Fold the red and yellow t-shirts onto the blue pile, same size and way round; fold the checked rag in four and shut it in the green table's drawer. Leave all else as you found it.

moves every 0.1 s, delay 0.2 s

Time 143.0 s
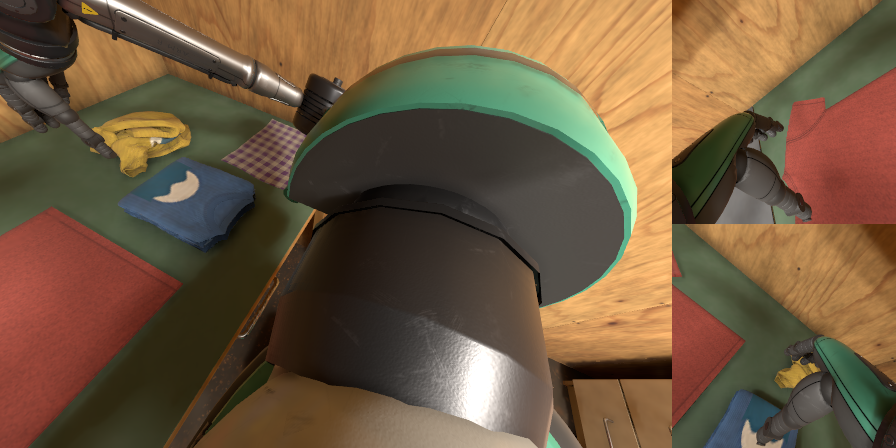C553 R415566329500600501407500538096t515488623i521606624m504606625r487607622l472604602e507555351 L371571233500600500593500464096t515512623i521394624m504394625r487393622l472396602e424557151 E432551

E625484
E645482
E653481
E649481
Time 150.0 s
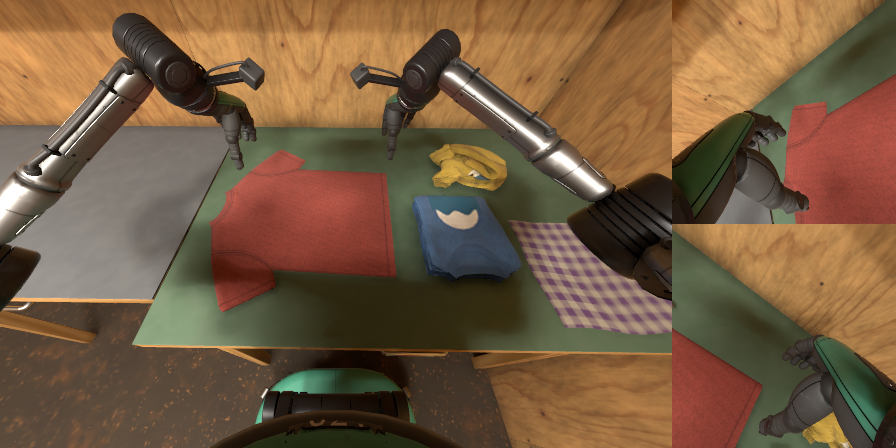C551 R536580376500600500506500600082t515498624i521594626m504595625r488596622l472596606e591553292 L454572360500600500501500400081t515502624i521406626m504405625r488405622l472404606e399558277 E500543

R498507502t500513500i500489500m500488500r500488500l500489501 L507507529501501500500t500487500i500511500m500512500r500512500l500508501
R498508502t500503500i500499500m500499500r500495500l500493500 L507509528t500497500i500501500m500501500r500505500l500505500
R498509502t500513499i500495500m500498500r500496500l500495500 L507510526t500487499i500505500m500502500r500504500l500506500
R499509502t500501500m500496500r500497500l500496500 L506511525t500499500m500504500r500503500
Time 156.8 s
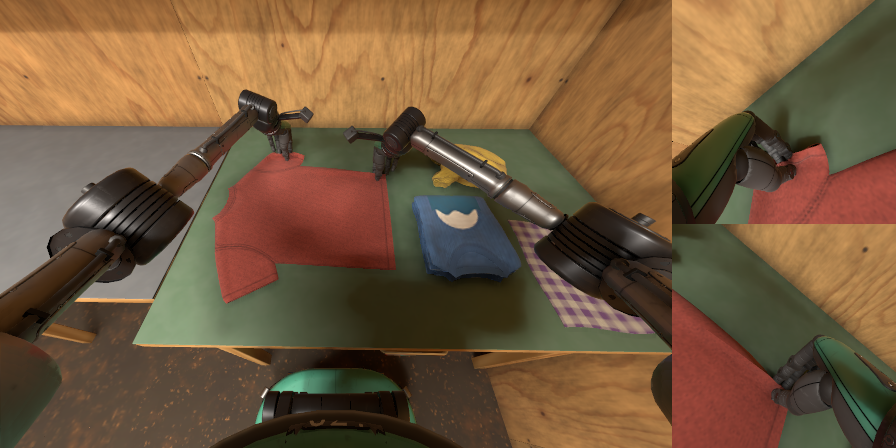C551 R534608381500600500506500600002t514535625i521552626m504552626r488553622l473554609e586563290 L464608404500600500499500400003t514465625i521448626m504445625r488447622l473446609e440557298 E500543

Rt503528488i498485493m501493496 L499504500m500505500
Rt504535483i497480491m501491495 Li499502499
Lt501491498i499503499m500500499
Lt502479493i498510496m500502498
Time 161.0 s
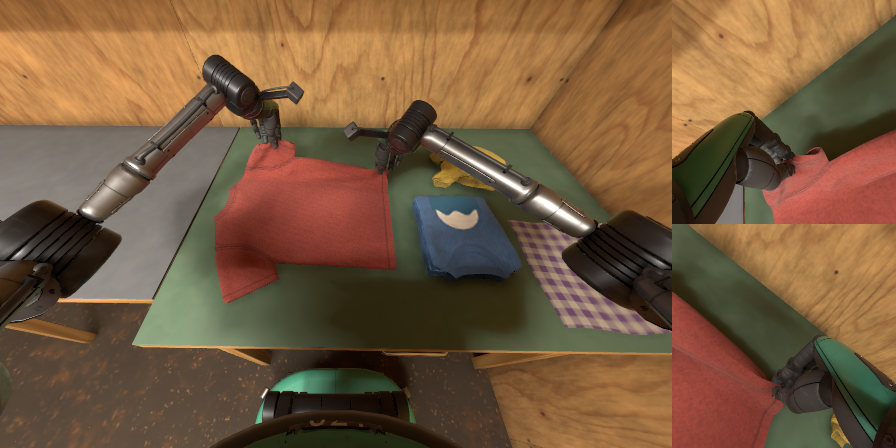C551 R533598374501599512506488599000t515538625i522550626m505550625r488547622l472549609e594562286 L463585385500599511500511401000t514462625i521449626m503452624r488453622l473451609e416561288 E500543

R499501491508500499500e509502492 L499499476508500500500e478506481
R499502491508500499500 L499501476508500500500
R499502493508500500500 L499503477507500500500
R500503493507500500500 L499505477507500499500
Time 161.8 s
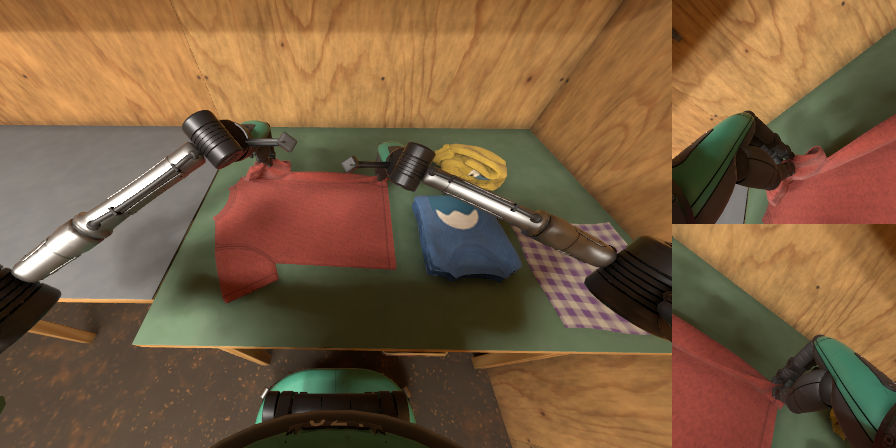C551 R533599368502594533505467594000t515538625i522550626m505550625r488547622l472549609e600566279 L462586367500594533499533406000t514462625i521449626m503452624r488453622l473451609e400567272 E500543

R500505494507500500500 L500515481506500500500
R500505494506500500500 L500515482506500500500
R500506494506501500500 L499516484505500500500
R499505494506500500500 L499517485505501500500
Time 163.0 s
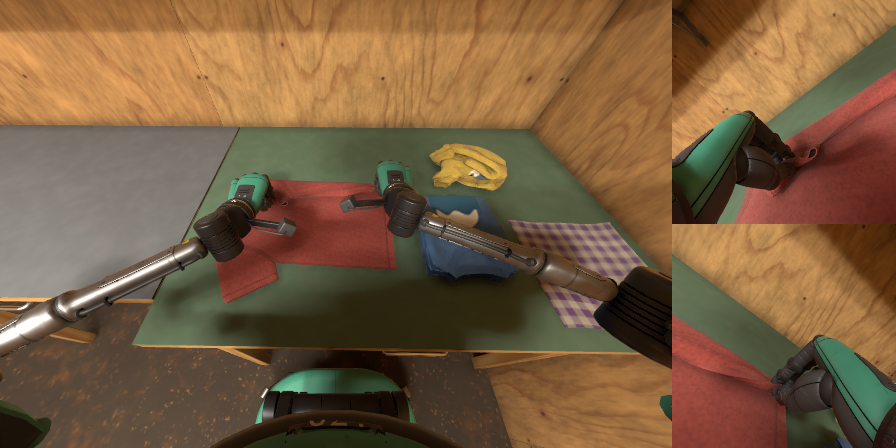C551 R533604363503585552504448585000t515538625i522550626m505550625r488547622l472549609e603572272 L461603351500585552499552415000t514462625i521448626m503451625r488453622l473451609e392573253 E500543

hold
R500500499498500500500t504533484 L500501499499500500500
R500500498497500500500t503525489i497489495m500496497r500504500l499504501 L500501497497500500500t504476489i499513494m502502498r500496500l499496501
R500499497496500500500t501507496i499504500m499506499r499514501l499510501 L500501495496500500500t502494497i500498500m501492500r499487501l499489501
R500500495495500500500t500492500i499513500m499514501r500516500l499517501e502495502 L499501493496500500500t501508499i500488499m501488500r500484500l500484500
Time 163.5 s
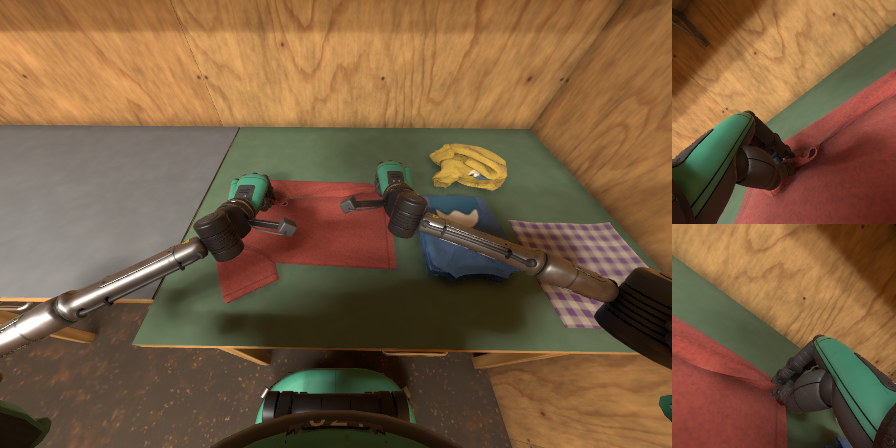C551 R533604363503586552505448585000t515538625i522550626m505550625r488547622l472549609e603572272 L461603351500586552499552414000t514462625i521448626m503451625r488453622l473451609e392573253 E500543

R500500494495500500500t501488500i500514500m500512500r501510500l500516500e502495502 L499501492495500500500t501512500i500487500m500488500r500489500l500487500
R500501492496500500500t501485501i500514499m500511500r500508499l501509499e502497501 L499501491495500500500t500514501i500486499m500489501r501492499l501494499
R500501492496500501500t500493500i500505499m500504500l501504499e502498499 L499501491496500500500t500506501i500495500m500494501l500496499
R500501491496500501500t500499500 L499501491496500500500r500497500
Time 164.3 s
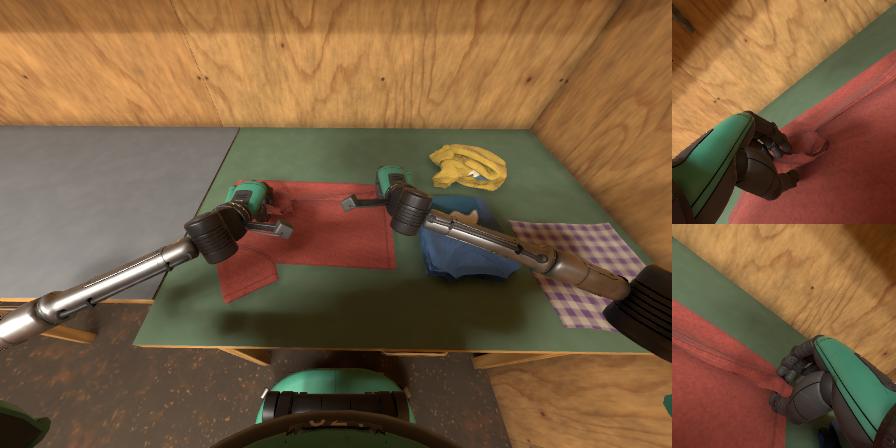C551 R533605357502591541505459591024t515527624i521566625m504566625r487567621l472568609e605570272 L461605344501591541499541409024t515473624i521434626m504434625r488434622l472432609e389570252 E500543

R500500491496500500500 L500499491496500501500
R500499491496500500500 L499499491496500500500
R500499492496500500500 L499498492496500500500
R499499493496500500500 L499499492496500500500
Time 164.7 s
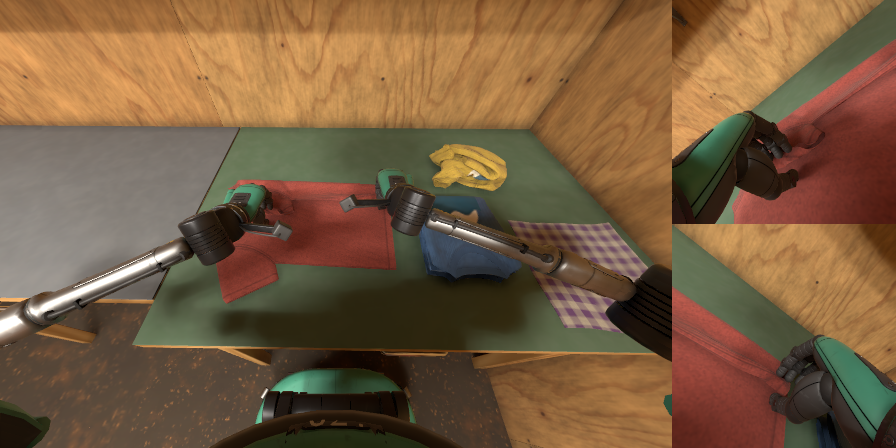C551 R532605353502593536505464593023t515528624i521566625m504566625r487567621l472568609e605570271 L461605340500594535499535406023t515472624i521434626m504434625r488434622l472432609e389569251 E500543

R500500494 L500499493497500500500
R500499495498500500500 L500500495498500500500
L500500497
hold
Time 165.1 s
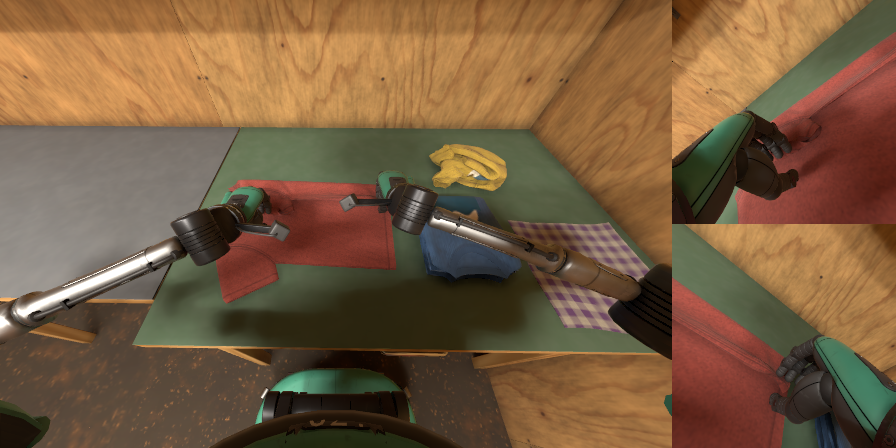C551 R532605350502595531505469595023t515528624i521566625m504566625r487567621l472568609e606569271 L460604337500595531499531405023t515472624i521434626m504434625r488434622l472432609e388568251 E500543

hold
hold
R500494497498499500500 L499495496498500500500
R501488493496498500500 L498490493496500500500
R503481490494497501500 L496483491494500500500
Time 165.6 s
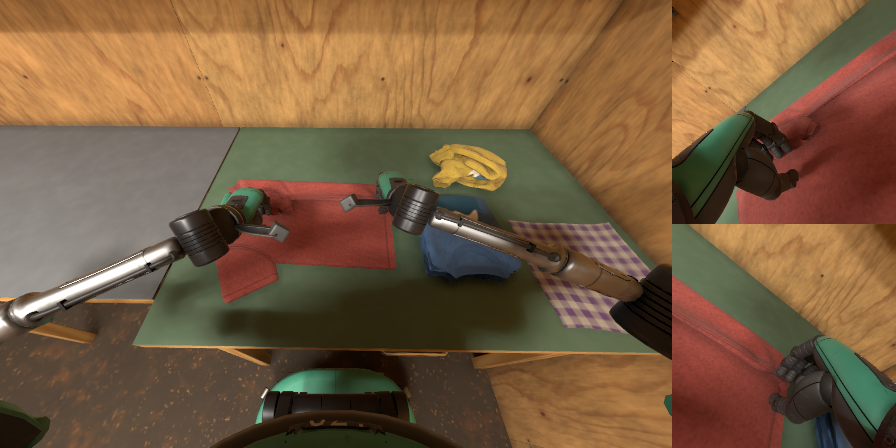C551 R532605350502595530505470595023t515528624i521566625m504566625r487567621l472568609e606569271 L460604336500595530499530405023t515472624i521434626m504434625r488434622l472432609e387568251 E500543

R504477488492496501500 L494479491492500500500
R505472486491497500500e509483503 L493474494491500500500
R506470485491499500500e507483505 L492472499491500501500
R508469485491500500500e506484504 L492470501491501500500
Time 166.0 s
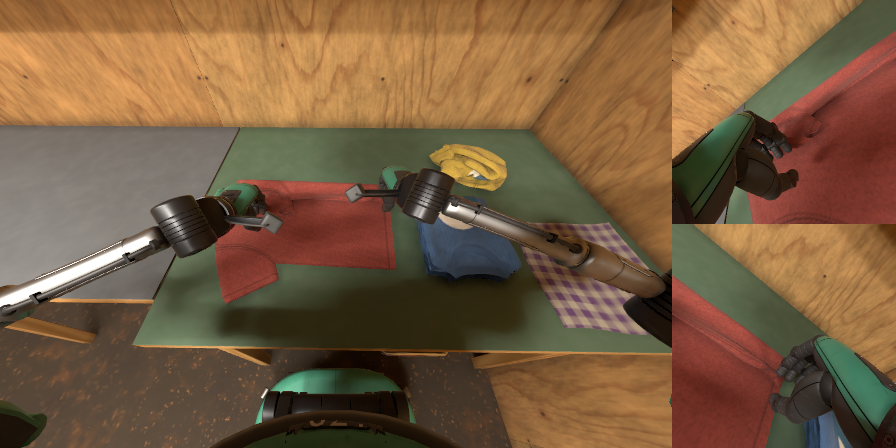C551 R533599346500597522502478597023t515528624i521566625m504566625r487566621l472568609e609566271 L459598332500598522499522402023t515472624i521434626m504434625r488434622l472432609e386564252 E500543

R509470486491500500500 L491471502491501500500
R509471487492500500500 L491471503492500500500
R509473488492500499500 L492473504493500500500
R508478492493500499500 L493477504494500500500e502492511
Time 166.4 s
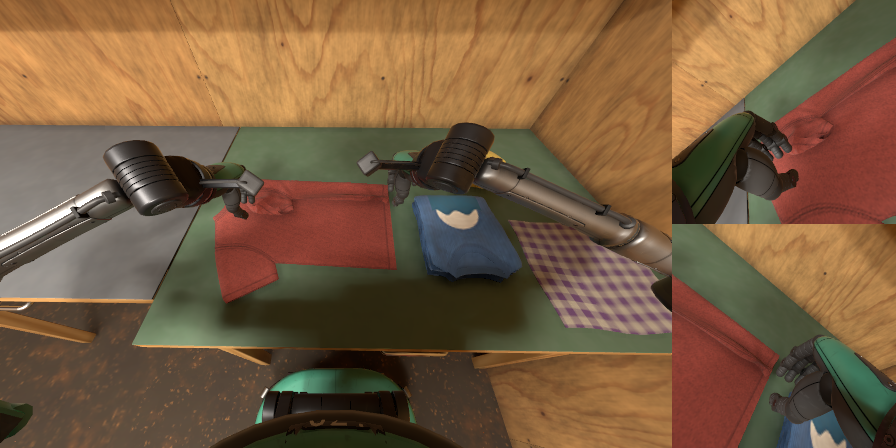C551 R536586339500599510501490599023t515528624i521566625m504566625r487566621l472568609e611559272 L455587332500600510499510400023t515472624i521434626m504434625r488434622l472432609e385559255 E500543

R506484495495500500500 L494483503495500501500e502493509
R503492497 L497491502
R501496498499500500500
hold
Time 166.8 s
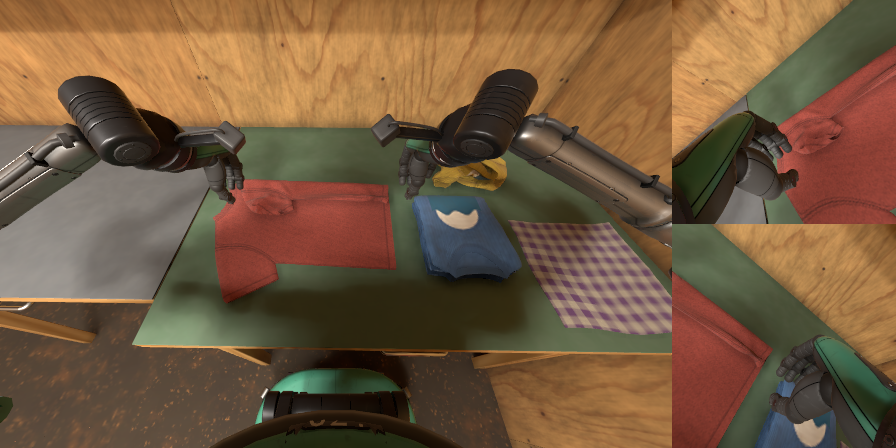C551 R539578335500600501501499600023t515528624i521566625m504566625r487566621l472568609e612555273 L452578333500600501499501400023t515472624i521434626m504434625r488434622l472432609e386556260 E500543

hold
R500500501 L501503505
L502507510
L504511516
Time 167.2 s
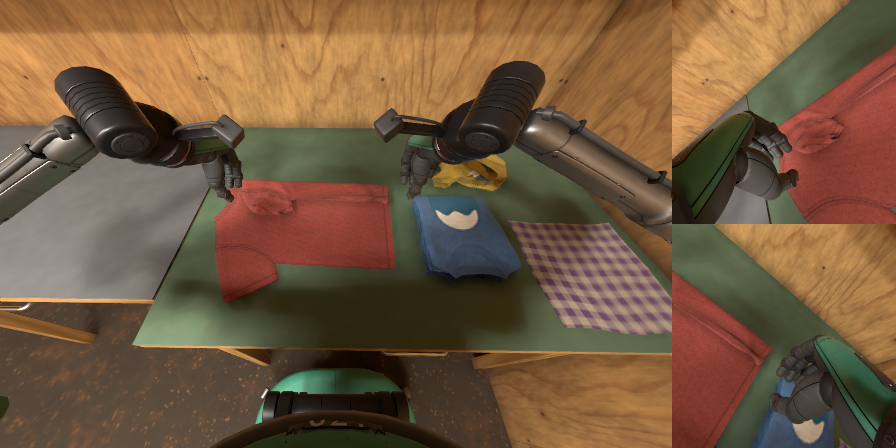C551 R539577335500600500501500600023t515528624i521566625m504566625r487566621l472568609e613555274 L452577333500600500499500400023t515472624i521434626m504434625r488434622l472432609e386556260 E500543

L505513520
L505516524
L505518525
L505519525
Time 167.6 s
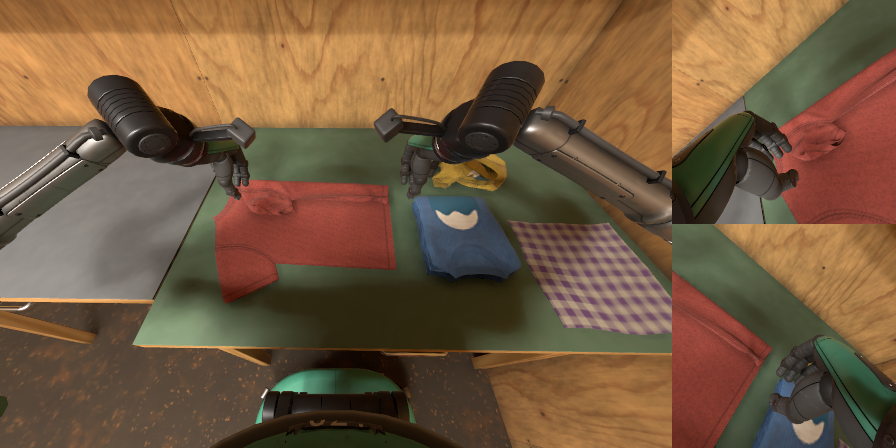C551 R540577335500600500501500600023t515528624i521566625m504566625r487566621l472568609e612555274 L453581339500600500499500400023t515472624i521434626m504434625r488434622l472432609e389559264 E500543

L505519525
L504520525
L504521525
L504521526
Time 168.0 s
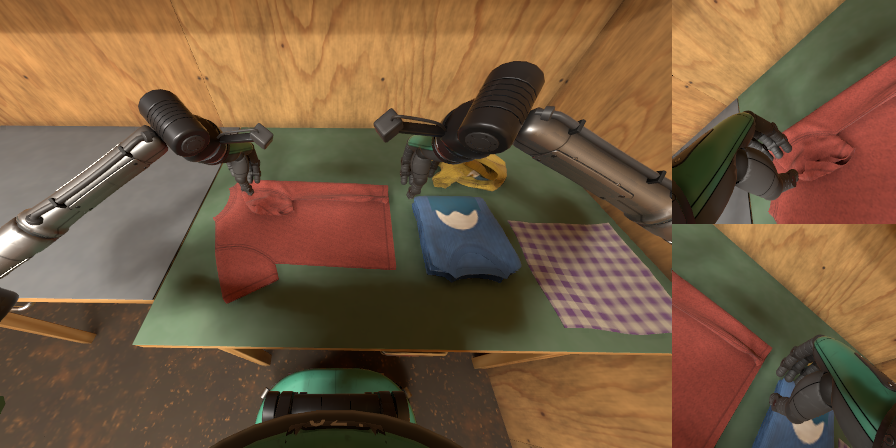C551 R539577335500600500501500600023t515528624i521566625m504566625r487566621l472568609e612555274 L455589349500600499499499400023t515472624i521434626m504434625r488434622l472432609e395563269 E500543

L503522525
L502522518
L501521509
L501518501
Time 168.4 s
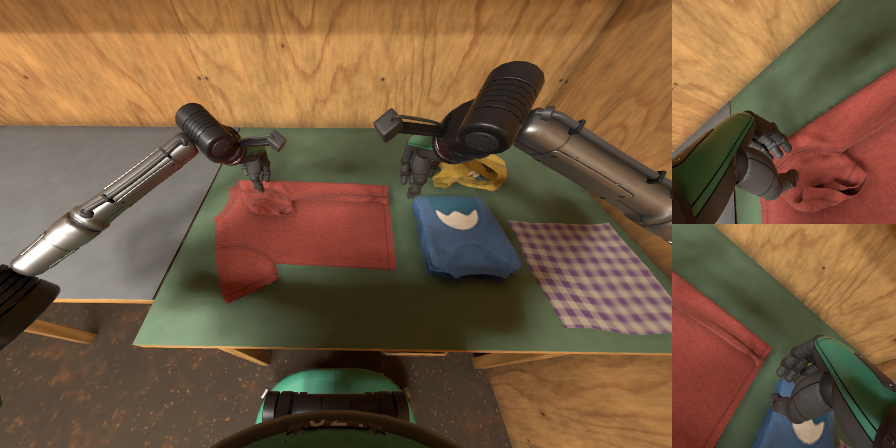C551 R539577335500600500501500600023t515528624i521566625m504566625r487566621l472568609e612555274 L457598360499600499499499400023t515472624i521434626m504434625r488434622l472432609e401567273 E500543

L500515495
L500508495e495500496
hold
hold
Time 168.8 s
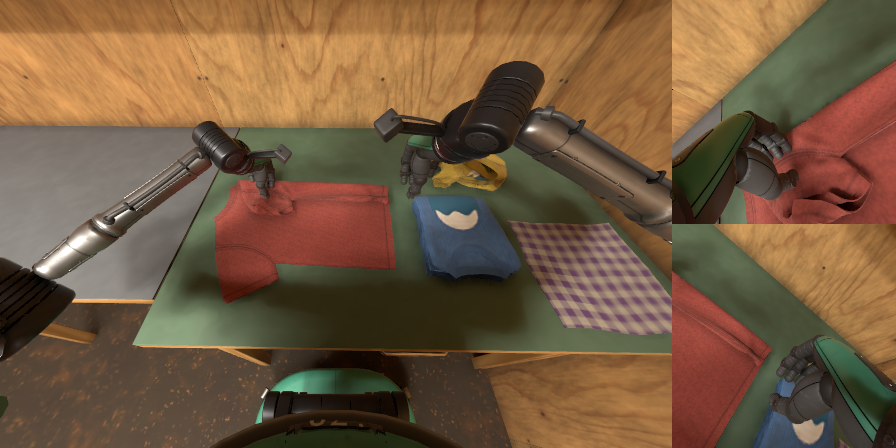C551 R539577335500600500501500600023t515528624i521566625m504566625r487566621l472568609e612555274 L457606362499600500499500400023t515472624i521434626m504434625r488434622l472432609e402570272 E500543

hold
L499499497
L499499493
L500500488
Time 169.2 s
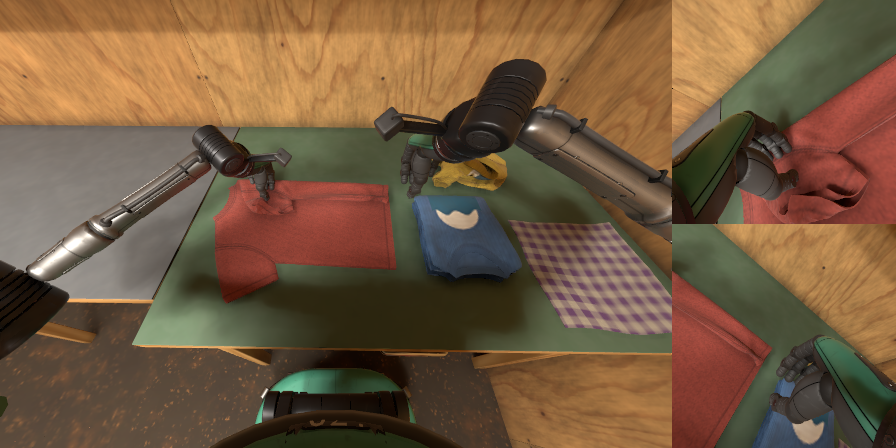C551 R539577335500600500501500600023t515528624i521566625m504566625r487566621l472568609e612555274 L457606361499600500499500400023t515472624i521434626m504434625r488434622l472432609e401569272 E500543

L500500485
L500500483
L500500483
L500501482
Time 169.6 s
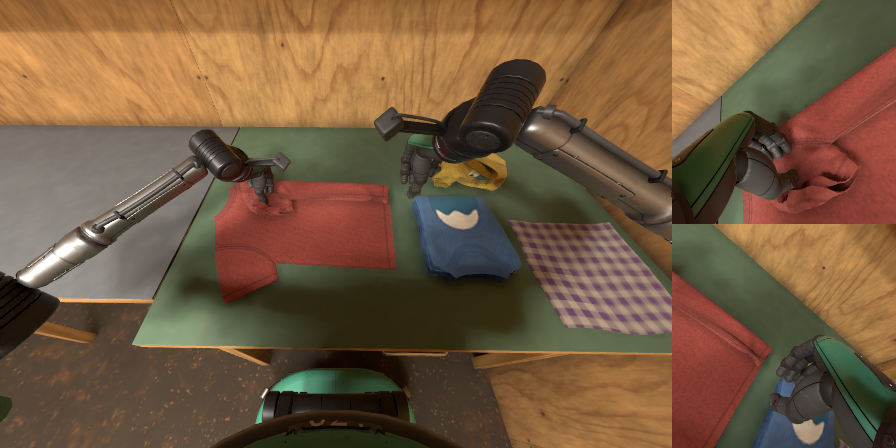C551 R539577335500600500501500600023t515528624i521566625m504566625r487566621l472568609e612555274 L457606357499600500499500400023t515472624i521434626m504434625r488434622l472432609e399569270 E500543

L499500481
L500500481
L500500482
L500500482
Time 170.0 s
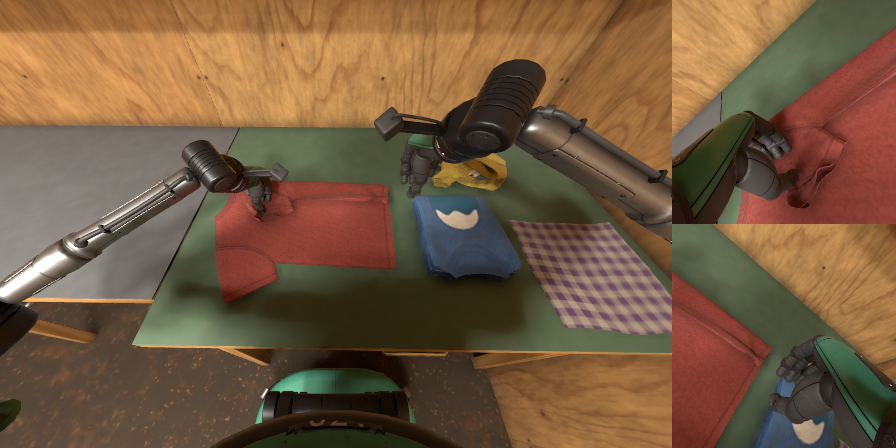C551 R539577335500600500501500600023t515528624i521566625m504566625r487566621l472568609e612555274 L457606350499600500499500400023t515472624i521434626m504434625r488434622l472432609e395569265 E500543

L499500482
L500500481
L500500481
L500500480
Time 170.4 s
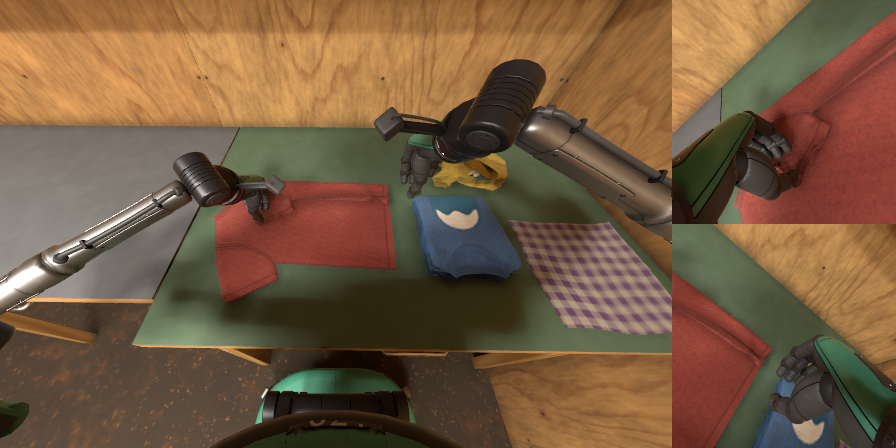C551 R539577335500600500501500600023t515528624i521566625m504566625r487566621l472568609e612555274 L457606342500600501499501400023t515472624i521434626m504434625r488434622l472432609e392568261 E500543

L500500480
L500500482
L500499484
L499494486
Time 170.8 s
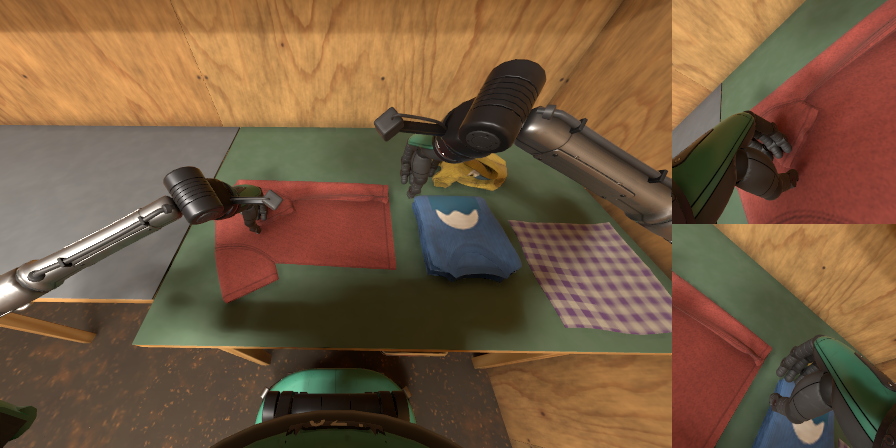C551 R539577335500600500501500600023t515528624i521566625m504566625r487566621l472568609e612555274 L457606334499600500499500400023t515472624i521434626m504434625r488434622l472432609e389566257 E500543

L498490487
L497485489
L497482491
L496481494e493487499
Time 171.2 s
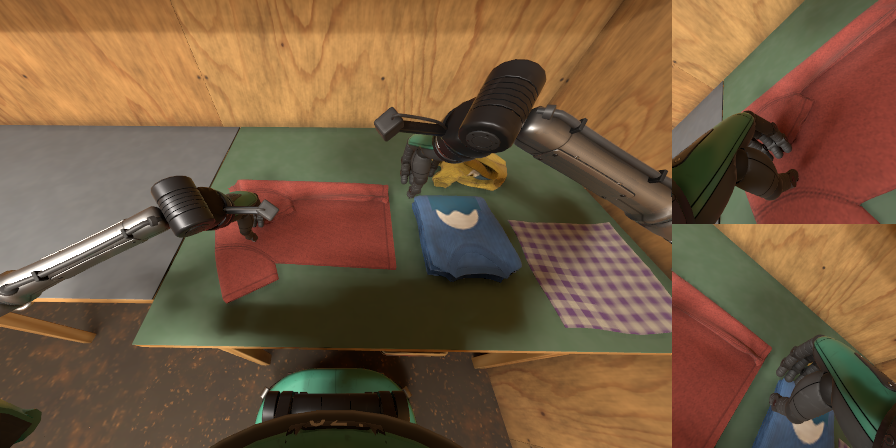C551 R539577335500600500501500600023t515528624i521566625m504566625r487566621l472568609e612555274 L457604328499600501499501400023t515472624i521434626m504434625r488434622l472432609e386564253 E500543

L496483495
L495484496
L495485497
L495488499
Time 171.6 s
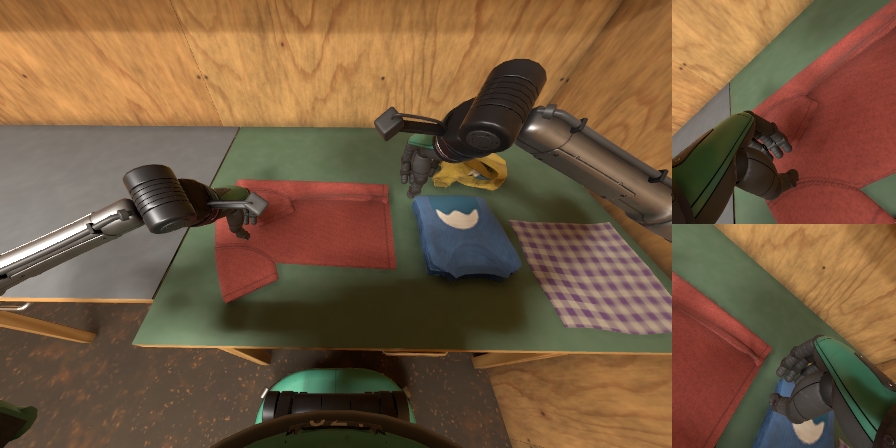C551 R540576335500600500501500600023t515528624i521566625m504566625r487566621l472568609e612555274 L455597325500600501499501400023t515472624i521434626m504434625r488434622l472432609e384559252 E500543

L497491499
L498495500
hold
L500499500
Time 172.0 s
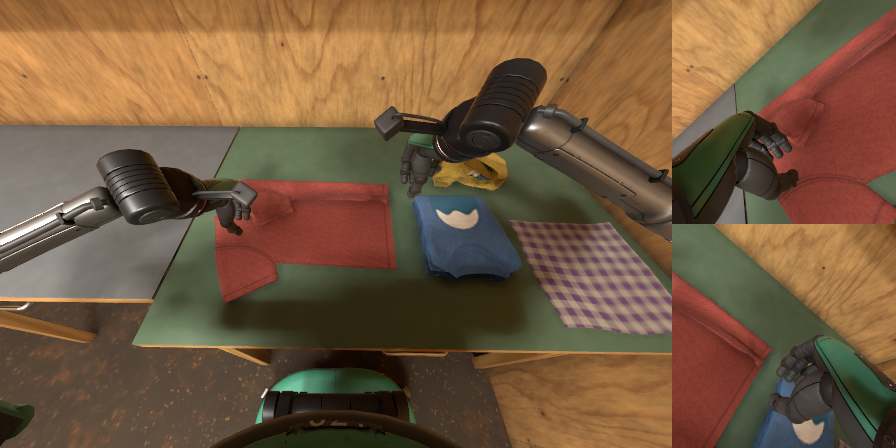C551 R539576335500600500501500600023t515528624i521566625m504566625r487566621l472568609e612555274 L453592324500600500499500400023t515472624i521434626m504434625r488434622l472432609e382556252 E500543

hold
R500499499 L500499500
R500494499e498499498 L500494500e502499498
R500485499501500500500e495498496 L500486500e504496496
R500476499e492493495 L500477499501500500500e505491495
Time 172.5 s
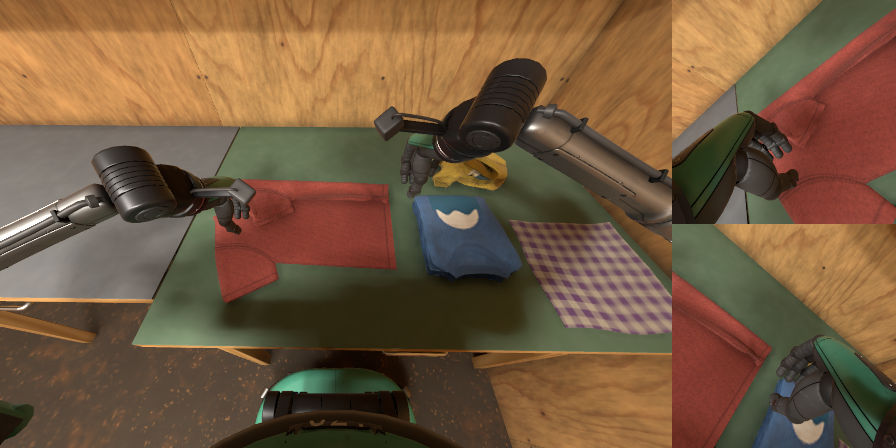C551 R539576335500600500501500600023t515528624i521566625m504566625r487566621l472568609e612555274 L453591324500600500499500400023t515472624i521434626m504434625r488434622l472432609e382556252 E500543

R500473499e490491496 L500473499e506489496
R500474500e491488496 L500473499e506487496
R500477500e492487495 L500477500e506487496
R500479500e493486494 L500480500e506487496
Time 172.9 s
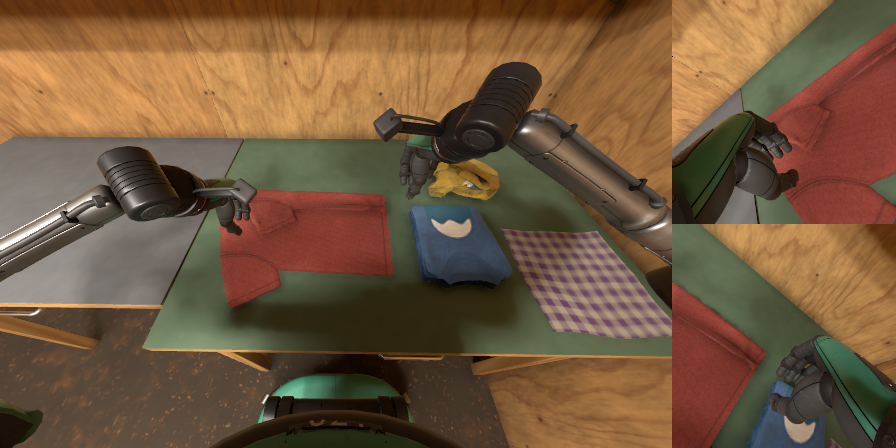C549 R539575338500600501501499600023t515528624i521566625m504566625r487566621l472568609e609560276 L453591328500600501499501400023t515472624i521434626m504434625r488434622l472432609e384561254 E500543

R500480500e493486494 L500479500e506486496
R500480500e492487494 L500479500e506487496
R500483500e491490494 L500483500e507488495
R500490501e492494493 L501490500499500500500e507493494
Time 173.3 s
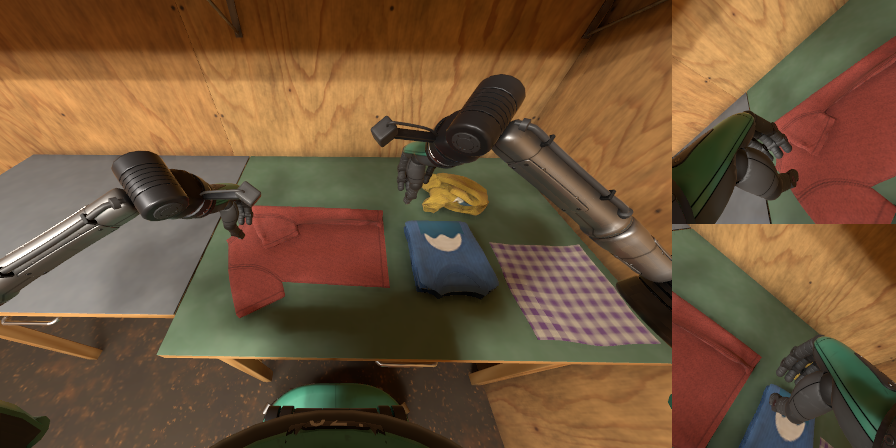C547 R539577342500600501501499600023t515528624i521566625m504566625r487566621l472568609e606565278 L453592332500600501499501400023t515472624i521434626m504434625r488434622l472432609e387565256 E500543

R500498501e494501495 L500498500e505499496
hold
L500501500
R500498501500500500500
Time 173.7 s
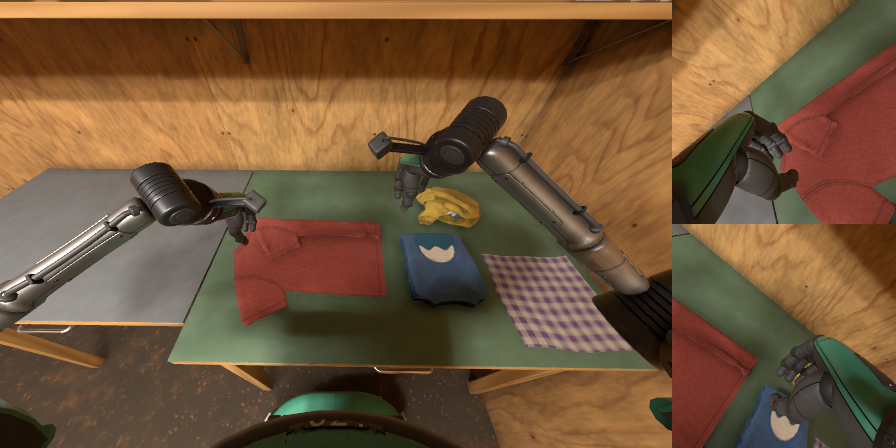C545 R539580346500600501501499600023t515528624i521566625m504566625r487566621l472568609e603570278 L453595335500600500499500400023t515472624i521434626m504434625r488434622l472432609e389571257 E500543

R500498500
B497501500
B488505498
B477510496
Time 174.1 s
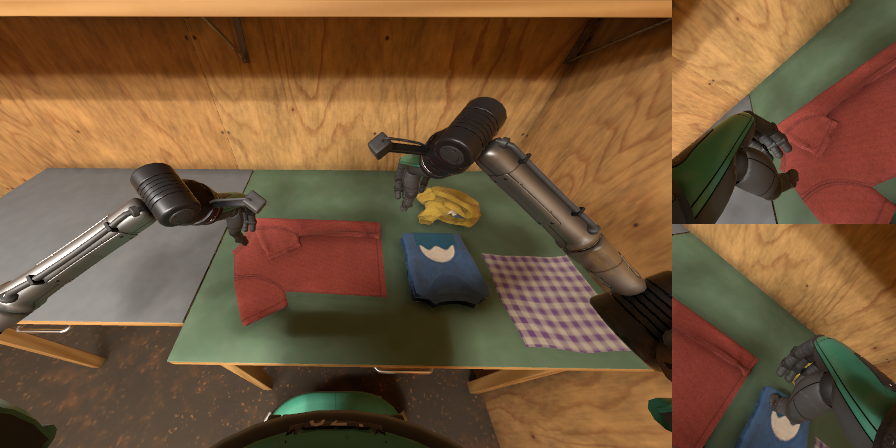C546 R540580345500600500501500600023t515528624i521566625m504566625r487566621l472568609e603571278 L453595334500600500499500400023t515472624i521434626m504434625r488434622l472432609e389571257 E500543

B473512495
B479509496
hold
hold
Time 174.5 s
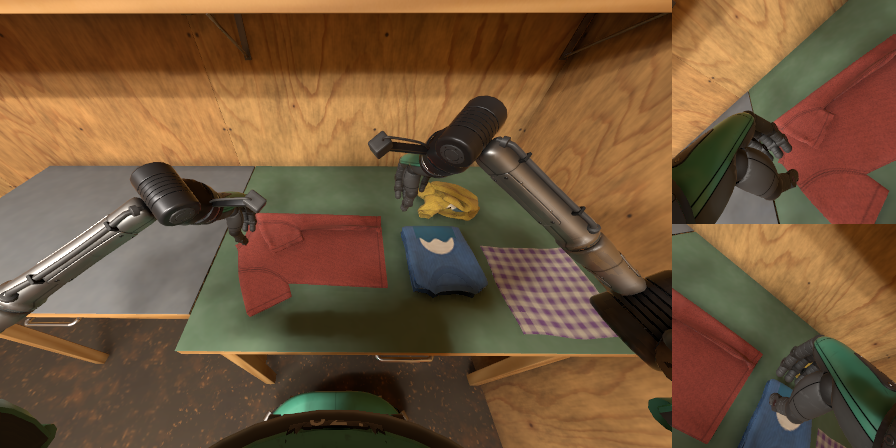C546 R539580345500600500501500600023t515528624i521566625m504566625r487566621l472568609e603571278 L453595334500600500499500400023t515472624i521434626m504434625r488434622l472432609e389571257 E500543

hold
hold
hold
hold
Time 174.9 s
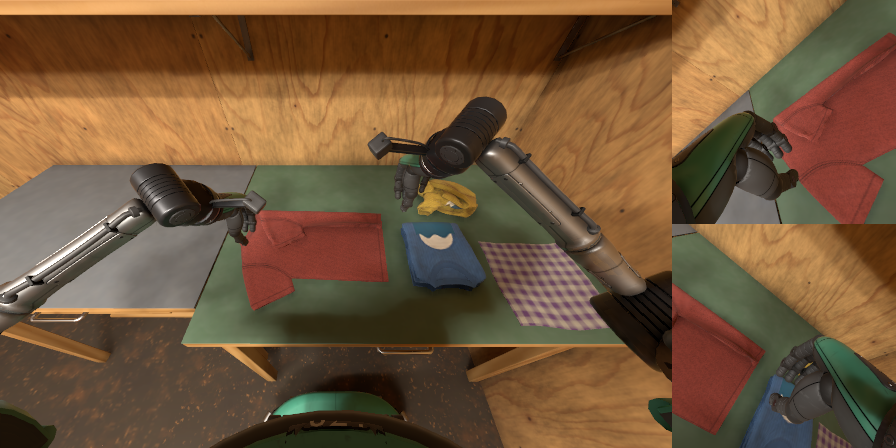C546 R539581345500600500501500600023t515528624i521566625m504566625r487566621l472568609e602571277 L453596334500600500499500400023t515472624i521434626m504434625r488434622l472432609e389571256 E500543

hold
hold
hold
hold
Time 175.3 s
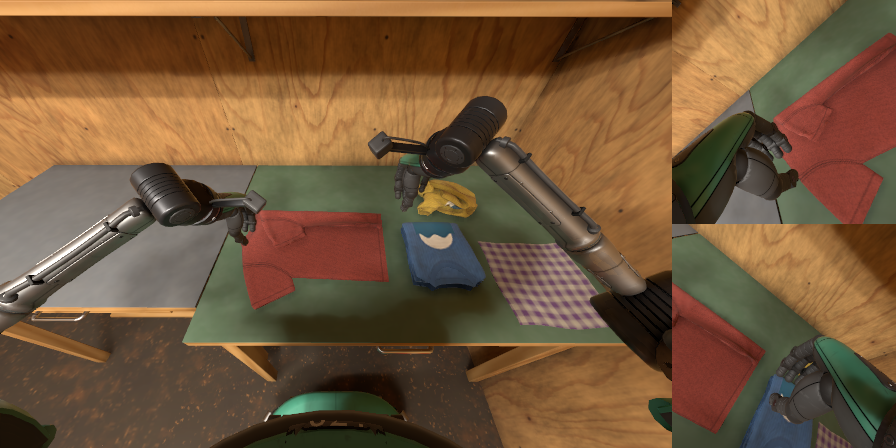C545 R540580345500600501501499600023t515528624i521566625m504566625r487566621l472568609e603571279 L453595335500600500499500400023t515472624i521434626m504434625r488434622l472432609e390571258 E500543

R498505496t500498500i500502500m500502500r500502500l500502500 L501503494t500502500i500498500m500498500r500498500l500498500
R496513492t500496500i500504500m500504500r500504500l500504500 L502507489t500504500i500496500m500496500r500496500l500496500
R495523489 L503512486
R494529488500501500500 L503516484
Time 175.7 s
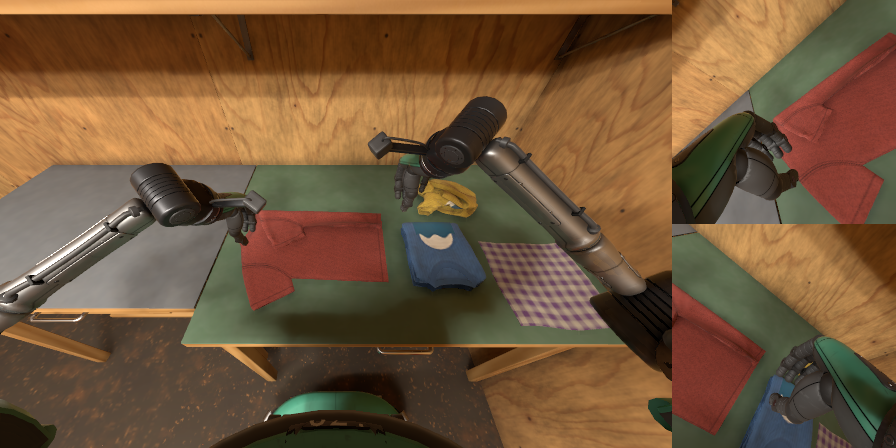C546 R539581345500600500501500600024t515528624i521566625m504567625r487567622l472569609e603571278 L453596334500600500499500400024t515473624i521434626m504434625r488433622l472432609e389571256 E500543

R494533487 L504520482500499500500
R494535487500501500500 L504523480
R494537487500501500500 L504525481
R494538488 L504525483
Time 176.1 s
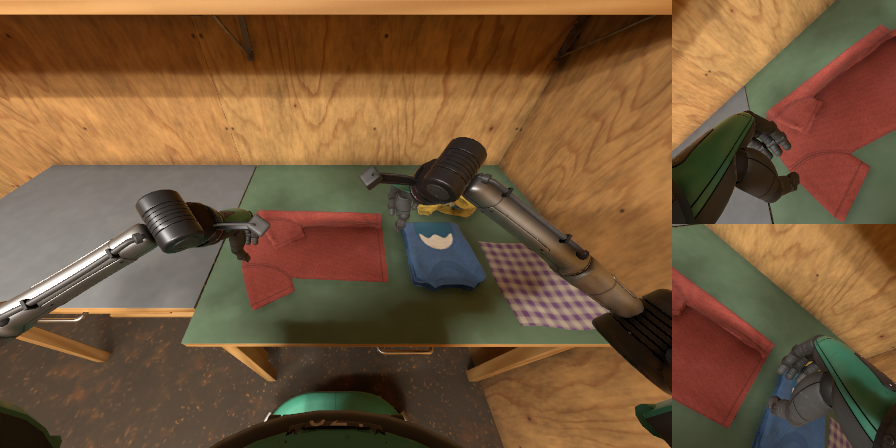C546 R537592340500600500502500600031t515524624i521570625m504570625r487570622l472572609e604575273 L455602327500600500499500400031t515476624i521430626m504430625r488430622l472428609e387571252 E500543

R495538489500501500500 L503526485
R496538491 L502527486500499500500
R497538492e502507488 L502529487
R498538493e501506489 L502529489
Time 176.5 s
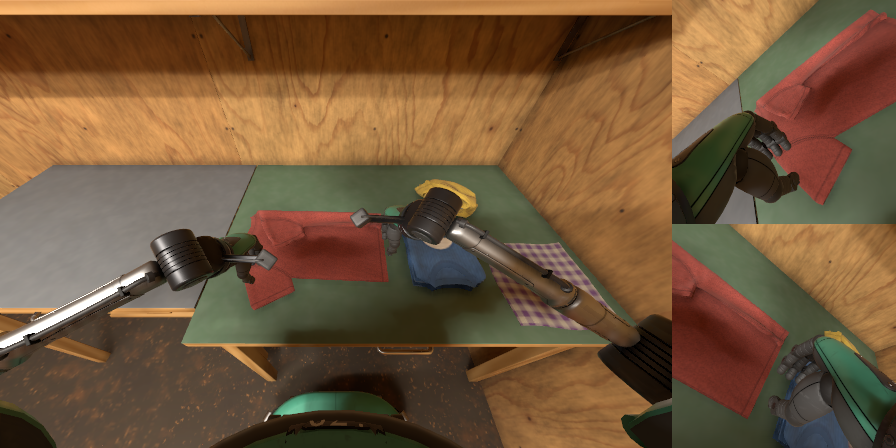C546 R535608335500600500503500600031t515524624i521570625m504570625r487570622l472572609e605580267 L456613321500600500500500400031t515476624i521430626m504430625r487430622l472428609e386571246 E500543

R499536494500501500500e500507489 L502529491
R499533495e498507490 L502527493
R499527496 L501523495
R499520498 L500517497
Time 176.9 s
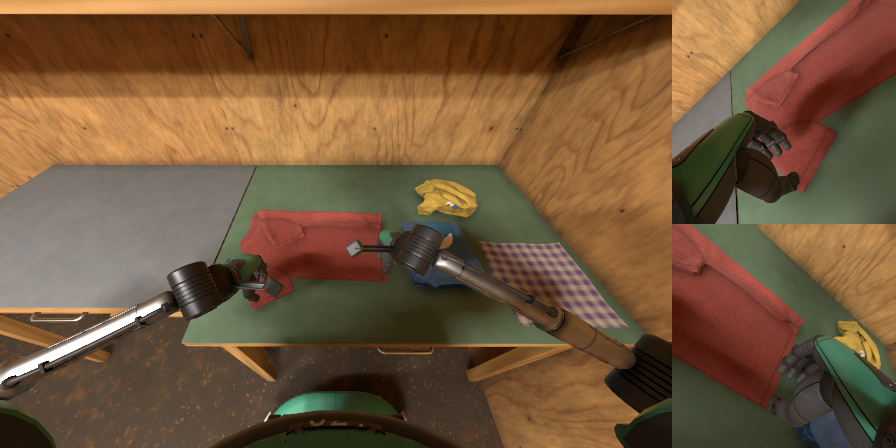C546 R534623332500600500503500600031t515524624i521570625m504570625r487570622l472572609e605583262 L457625316499600500501500400031t515476624i521430626m504430625r487430622l472428609e387574241 E500543

R500511499 L500509498
R500504500
R500500500 L500500500
hold
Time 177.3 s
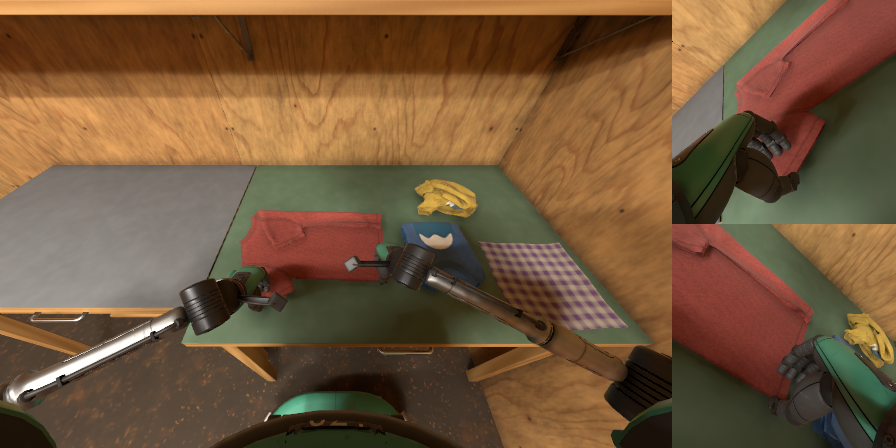C546 R533632331501600500504500600031t515524624i521570625m504570625r487570622l472572609e604585259 L457632314499600500501500400031t515476624i521430626m504430625r488430622l472428609e388576239 E500543

hold
hold
L501499500
hold
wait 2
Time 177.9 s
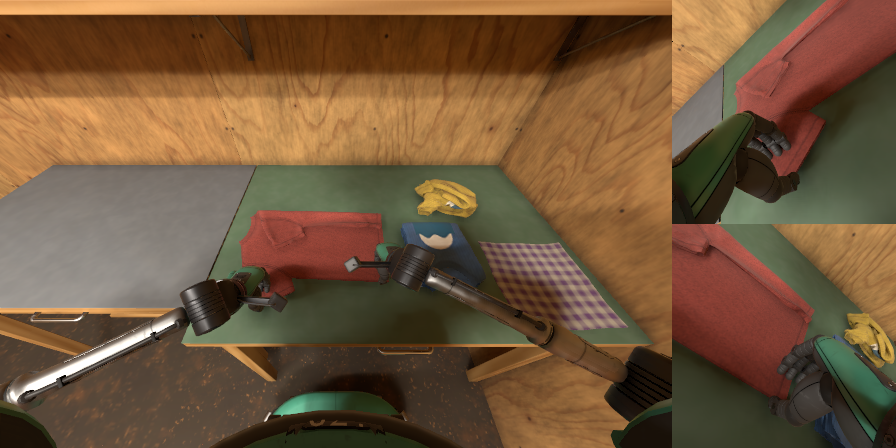C546 R533632331500600500504500600031t515524624i521570625m504570625r487570622l472572609e604585259 L457633314499600500501500400031t515476624i521430626m504430625r488430622l472428609e388576239 E500543

R500501500 L500501500
R500502500 L500502500
R500503500 L500503499
R500503500 L500503499
R500504500 L500504500
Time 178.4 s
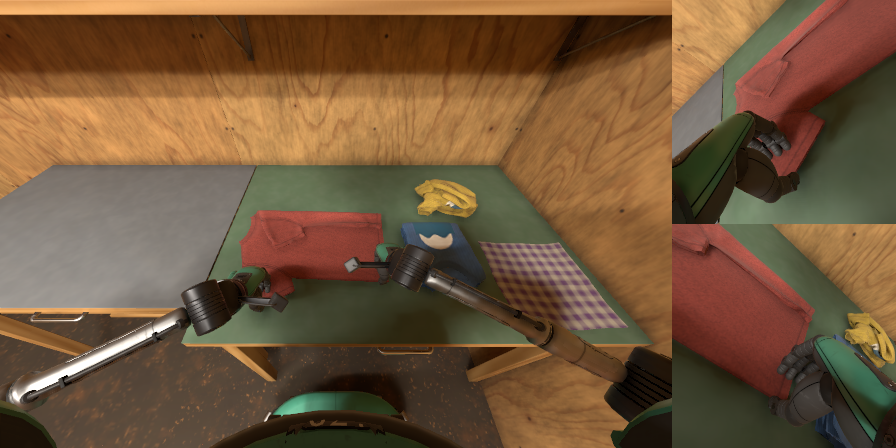C546 R533633331500600500504500600031t515524624i521570625m504570625r487570622l472572609e604585259 L457633314499600500501500400031t515476624i521430626m504430625r488430622l472428609e388576239 E500543

R500504500 L500504500
R500503500 L500504500
R500503499
hold
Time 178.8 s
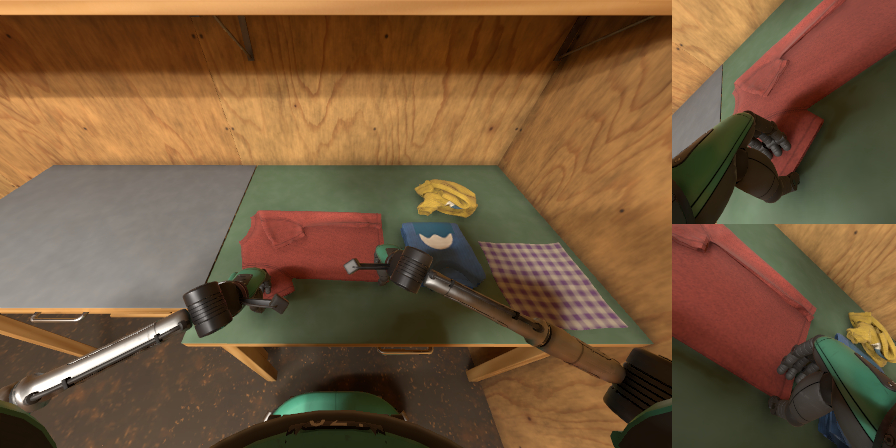C546 R533635332500600500504500600031t515524624i521570625m504570625r487570622l472572609e604586259 L457634314500600501501501400030t515476624i521431625m504431625r487430622l472428609e388576239 E500543

Lm500499500
Li500499500
hold
Rt500502500i500498500m500498500r500497500l500497500 Lt500498500i500502500m500501500r500503500l500503500
Rt500505500i500496500m500495500r500495500l500495500 Lt500496500i500504500m500504500r500506500l500506500
Rr500495500l500495500 Lt500496500
Rt500504500i500496500m500496500r500495500l500495500 L500503499t500496500i500504500m500504500r500506500l500505500
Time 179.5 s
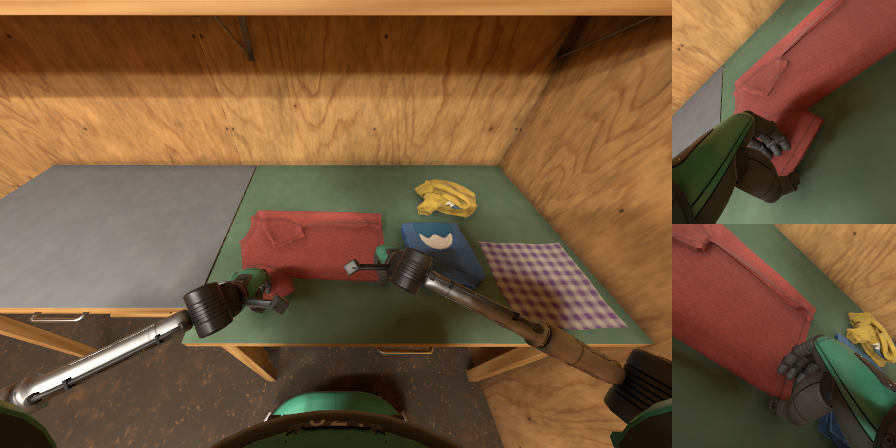C546 R533635332500600501504499600030t515524624i521570625m504570625r487570622l472572609e604586259 L457634315500600501501501400030t515476624i521431625m504431625r488430622l472429609e388577239 E500543

Rt500503500i500496500m500496500r500495500l500494500 Lt500496500i500504500m500504500r500506500l500505500
Rt500503500i500496500m500496500r500495500l501494500 Li500504500r500506500
Rt500503500i500496500m500496500r500495500l501494500 Lt500497500i500504500m500504500r500506500l500504500
Rt500504500i500496500m500496500r500495500l500494500 Lt500496500i500504500m500504500r500506500l500504500
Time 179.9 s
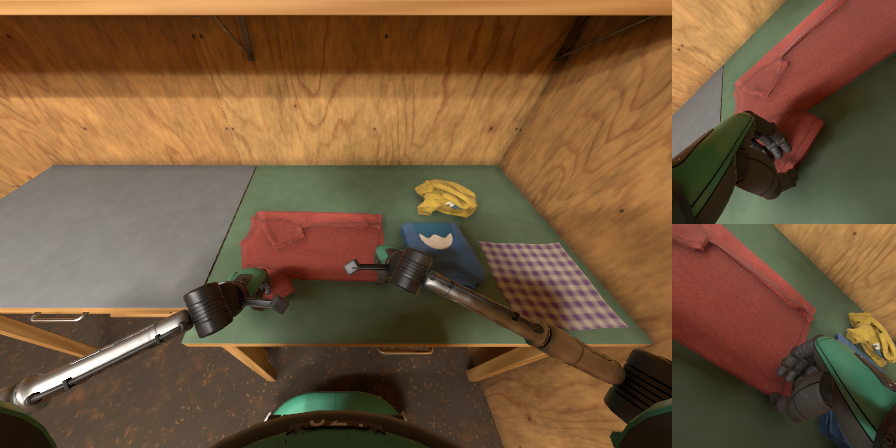C546 R533635332500600501504499600020t515530624i521565625m504564625r487563622l472565609e604586259 L458634315500600501501501400021t515471624i521435625m504436625r487438622l472436609e388577239 E500543

Rt500504500i500496500m500496500r500495500l500495500 Li500504500r500506500l500504500
Rt500504500i500496500m500496500r500495500l500494500 Lt500496500i500504500m500504500r500506500l500504500
Rt500504500i500496500m500496500r500495500l500494500 Lt500496500i500504500m500504500r500506500l500504500
Rt500504500i500496500m500496500r500495500l500494500 Lt500496500i500504500m500504500r500506499l500504500
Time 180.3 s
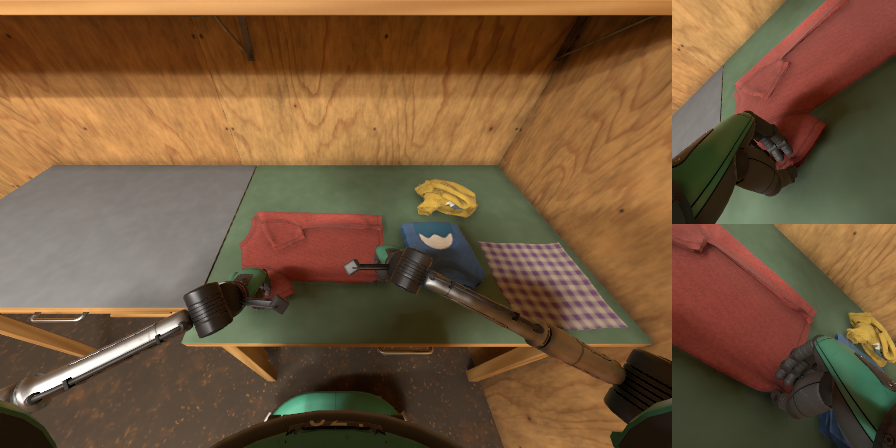C546 R533635332500600501504499600011t515534624i521561625m504560625r487557622l472557609e604586259 L458634315500600501501501400012t515467624i521439625m504440625r487446622l472441609e388577239 E500543

Rt499504500i500495500m500496500r500495500 Lt500496500i500504500m500504500l500505500
Rt499505500i500495500m500495500r500495500 Lt500496500i500505500m500504500l501505500
Rt499505500i500495500m500495500 Lt500495500i500505500m500504500l501505500
Rt500506500i500494500m500495500l500499500 Lt500495500i500505500m500504500
